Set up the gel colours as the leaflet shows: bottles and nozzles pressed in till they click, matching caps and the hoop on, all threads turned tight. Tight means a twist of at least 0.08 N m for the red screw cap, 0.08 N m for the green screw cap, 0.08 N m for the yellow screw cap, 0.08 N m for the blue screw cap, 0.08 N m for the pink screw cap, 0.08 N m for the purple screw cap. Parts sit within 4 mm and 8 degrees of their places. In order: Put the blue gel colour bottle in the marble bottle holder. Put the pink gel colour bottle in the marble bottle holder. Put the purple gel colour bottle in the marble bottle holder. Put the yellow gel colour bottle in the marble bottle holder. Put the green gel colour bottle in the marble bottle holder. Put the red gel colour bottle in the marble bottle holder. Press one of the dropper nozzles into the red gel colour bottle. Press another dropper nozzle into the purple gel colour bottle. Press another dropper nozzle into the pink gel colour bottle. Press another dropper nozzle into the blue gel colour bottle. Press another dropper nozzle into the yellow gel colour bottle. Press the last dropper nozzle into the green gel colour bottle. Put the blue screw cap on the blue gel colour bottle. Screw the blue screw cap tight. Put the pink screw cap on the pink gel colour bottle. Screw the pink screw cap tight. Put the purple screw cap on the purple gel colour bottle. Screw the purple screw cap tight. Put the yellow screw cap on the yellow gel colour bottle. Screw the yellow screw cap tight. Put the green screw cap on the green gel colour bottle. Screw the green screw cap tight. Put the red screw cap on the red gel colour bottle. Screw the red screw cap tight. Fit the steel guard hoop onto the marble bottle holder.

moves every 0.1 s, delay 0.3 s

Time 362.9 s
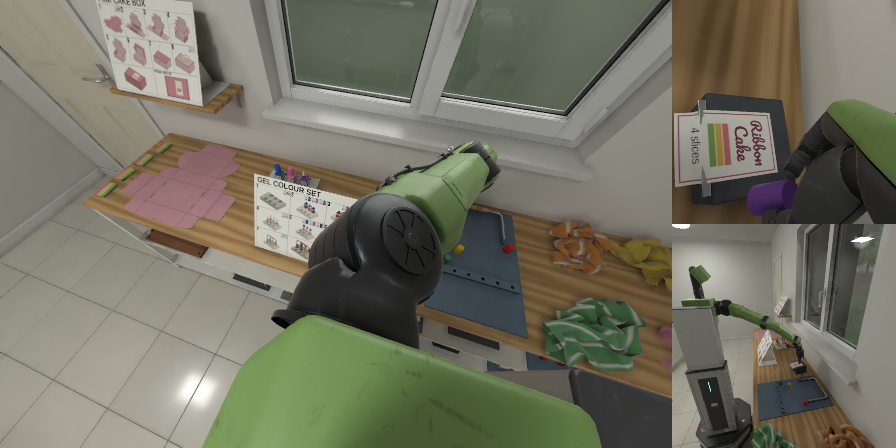C556 R589662397530595498432523570010t516530624i516565625m507544563r490542556e559572333 E428556

R447494514505473505500
R448494512506474505500
R451493510507475505500
R460493508506479505500
R470494505505484504500
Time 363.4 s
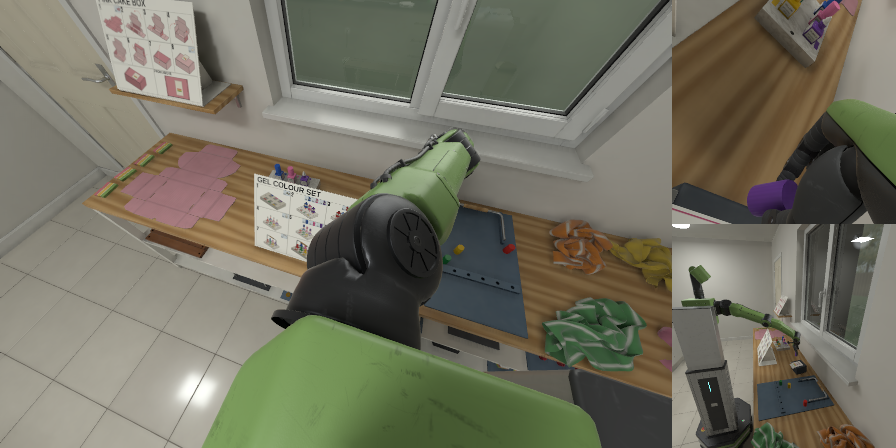C556 R562659407519597518405513530010t516530624i516565625m507544563r490542556e552571339 E428556

R484496502503492503500
hold
R500499499
hold
B501500500
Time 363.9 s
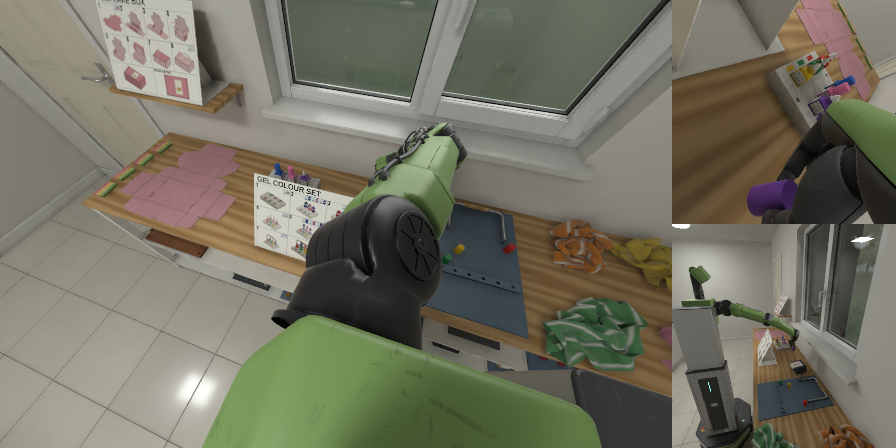C556 R546656411506595529400506503010t516530624i516565625m507544563r490542556e549570341 E428556

B506500500
B515500500
R498500500 B527500500
B538500500
B547500499
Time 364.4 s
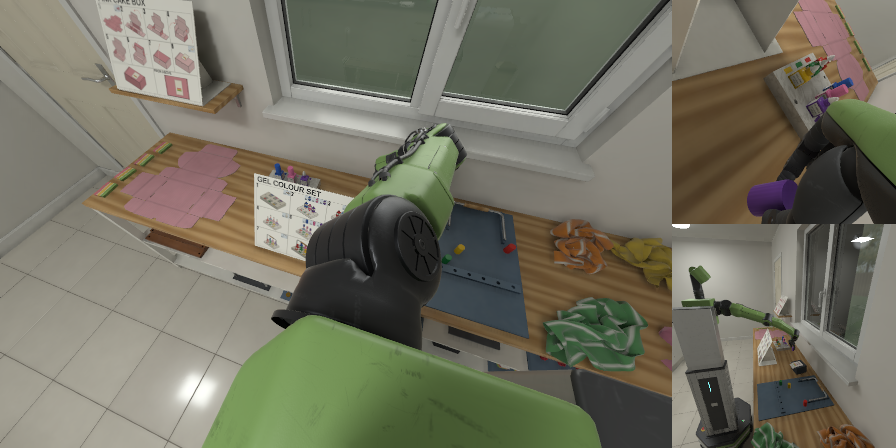C556 R545656411506595529400505503010t516530624i516565625m507544563r490542556e547570342 E428556

B555500499
B562500499
B567500499
B570500499
B571500499
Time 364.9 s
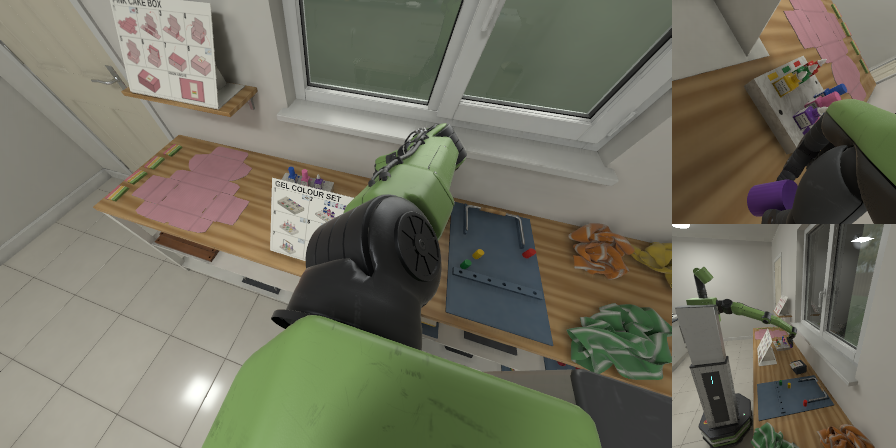C556 R545656411506595529400505503010t516530624i516565625m507544563r490542556e545570343 E428556

B570500499
B566500499
B562500499
B555500499
B547500500
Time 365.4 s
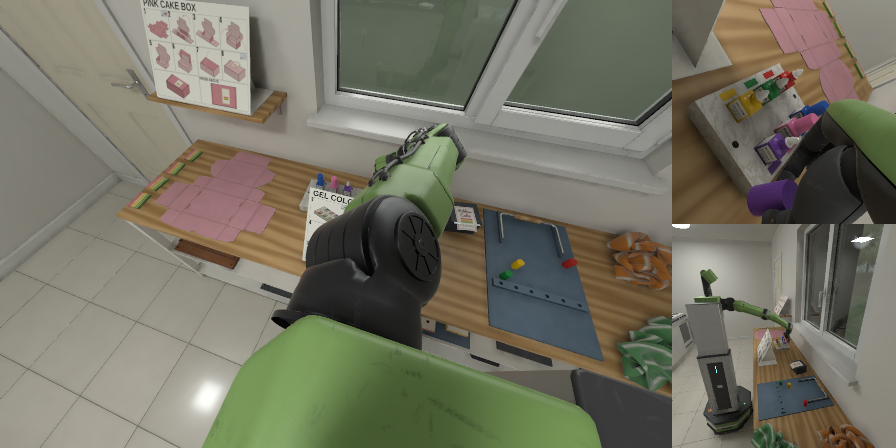C556 R546656411506595529400506503010t516530624i516565625m507544563r490542556e546570342 E428556

B537500500
B526500500
B514500500
hold
hold
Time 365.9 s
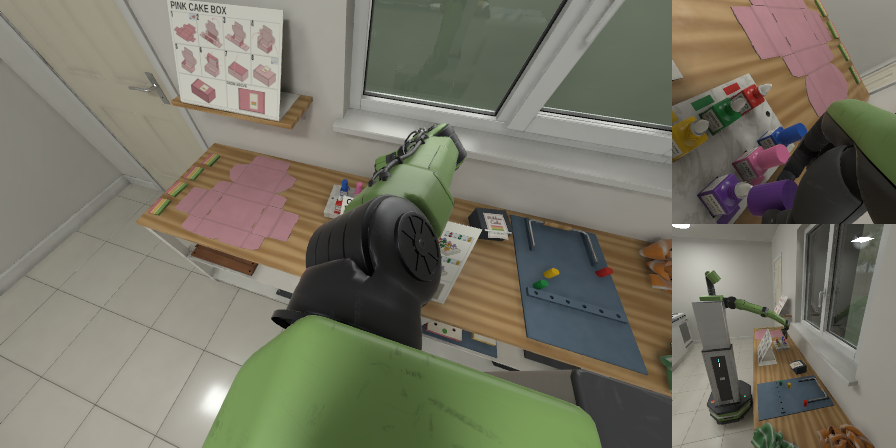C556 R546656411506595529400506503010t516530624i516565625m507544563r490542556e549570341 E428556

hold
hold
hold
hold
hold
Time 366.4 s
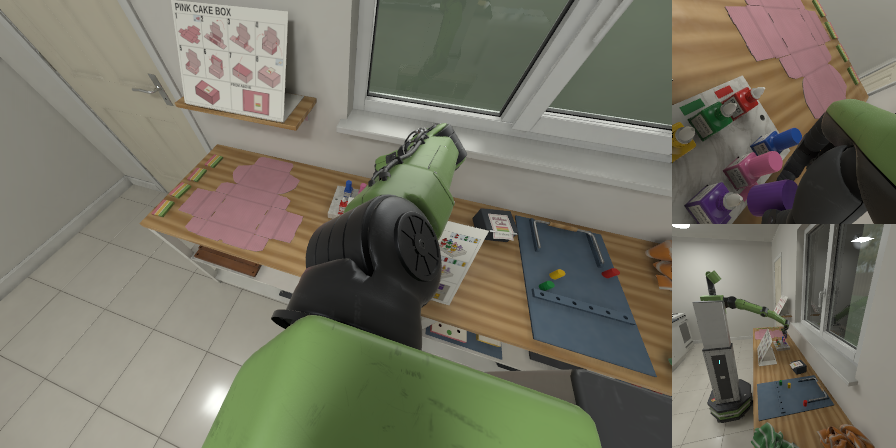C556 R545656411506595529400505503010t516530624i516565625m507544563r490542556e548570342 E428556

hold
R497507500501503500500
R494514501502507501500
R495518501502509501500
R498516500502508500500
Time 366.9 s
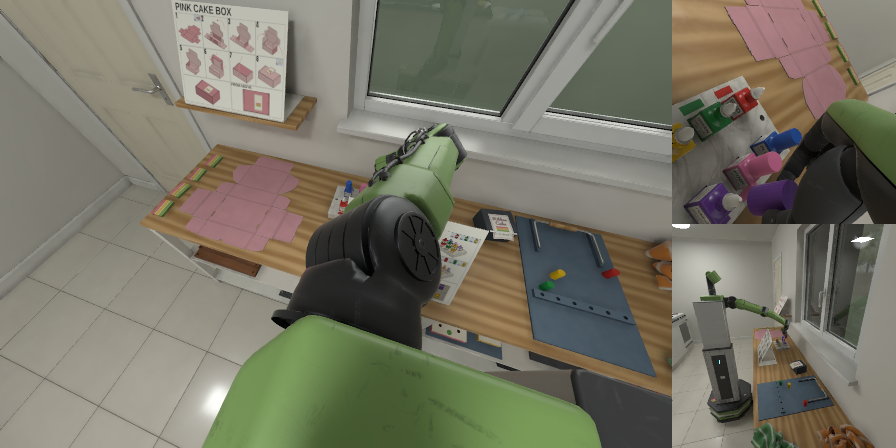C556 R545656411506595529400505503010t516530624i516565625m507544563r490542556e548570341 E428556

R500510500501505499500
R500503500
R500500500500501500500
hold
Rt502513497i501487497m500501500r500501500
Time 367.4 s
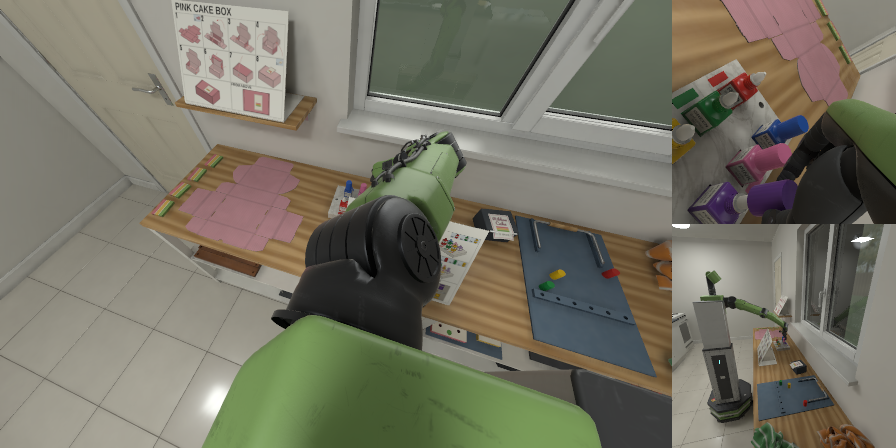C556 R544663411510595531401505515010t516530624i516565625m507544563r490542556e549573340 E428556

R500503499501501500500t502517495i502483495
R500507499501503500500
R499510499501505500500t502518495i503482494
R499511500501507499500
R499511500501507499500
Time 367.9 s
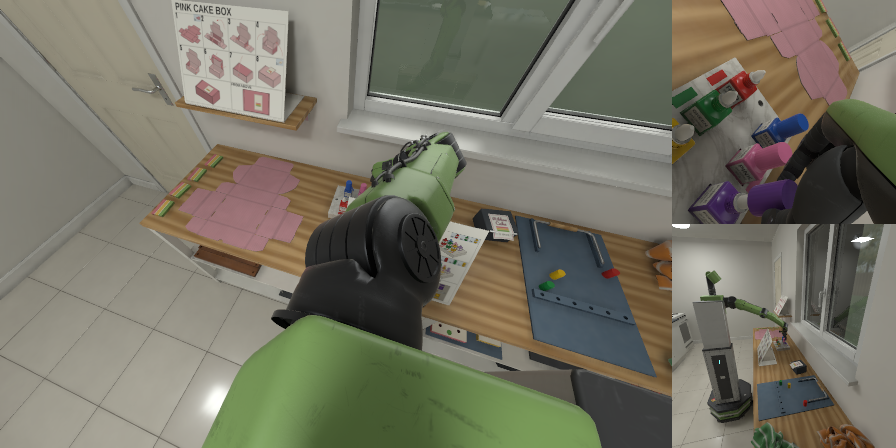C556 R544664411510594531402505517010t516530624i515565625m507545563r490543556e550574339 E428556

R499511500501506500500
R500509499502505500500
R500508499501504500500
R500506500501504500500
R499504501500505499500
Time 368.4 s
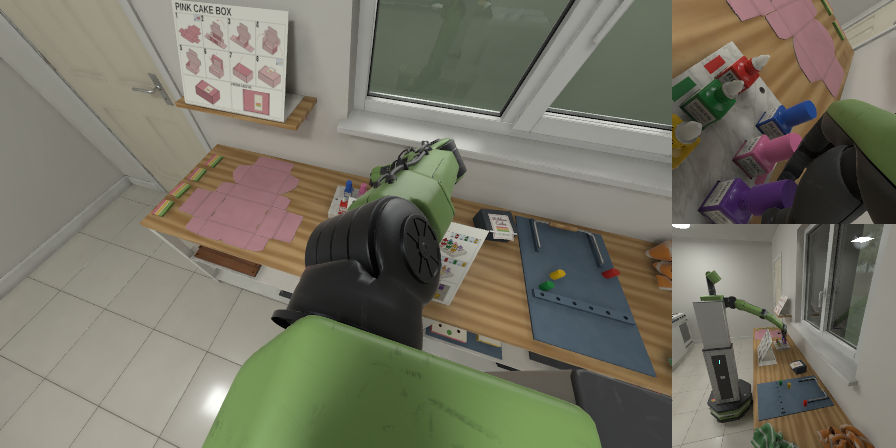C556 R544669411514594532404505528010t516530624i515565625m507545563r490543556e550577337 E428556

R499503501498510498500
R499503502495517497500
R499503503494526498500
R499502502495532499500
R500502501498529501500
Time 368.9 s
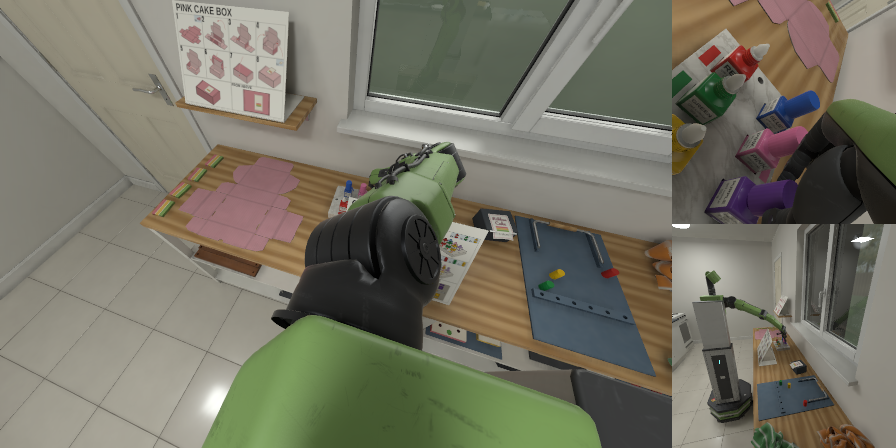C556 R544671412519594529408507540010t515530624i515564625m507545563r490543556e551575339 E428556

R501502501499524503500
R502502501500526507500
R502502501500530511500
R503502500499527512500
R503502500499521511500t503515496i502488497
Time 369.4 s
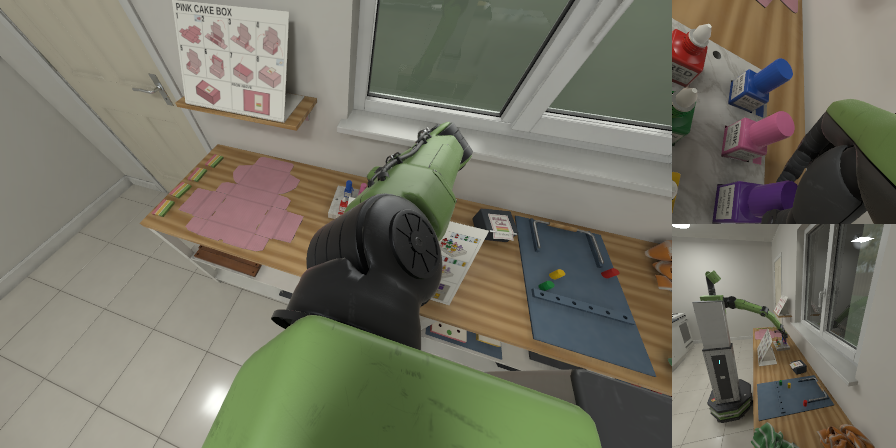C556 R544671412527596512436509577010t515529625i515563625m507545563r490543556e550568342 E428556

R502502500499512507500t501505499i500496499
Rt501499500i500501500
Rt501498500i500502500
Rt501497500i500503500
Rt500496500i500503500
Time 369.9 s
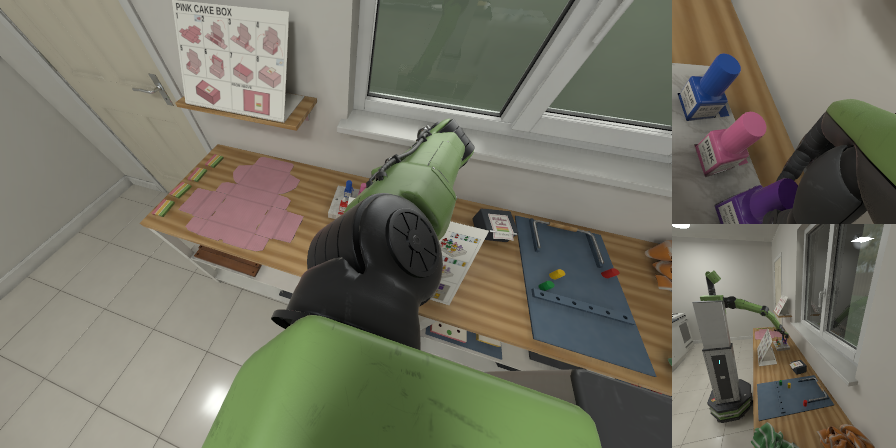C556 R544671412514599503467502594011t514529625i515564625m507545563r490543556e551568341 E428556

hold
Rt500497500m500499504r500498504
Ri500501500m500498507r500497506
Ri500501500m500498508r500497507
R499500500i500501500m499500506r500499506
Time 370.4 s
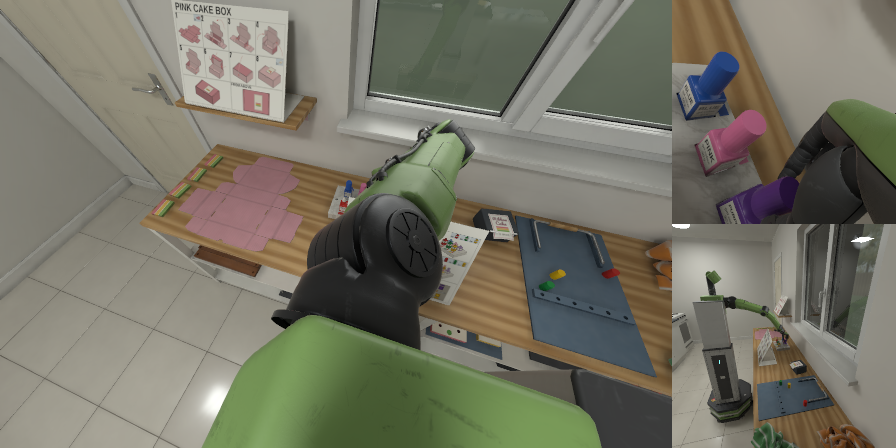C556 R544672411514599503467502594018t515524625i515568625m507545563r490543556e551568341 E428556

R494499498m499500504
R489499495499500500500
R491499488495499500500m500500502r500500501
R499500484492499501500r500500501
R508500492496500499500t500501500
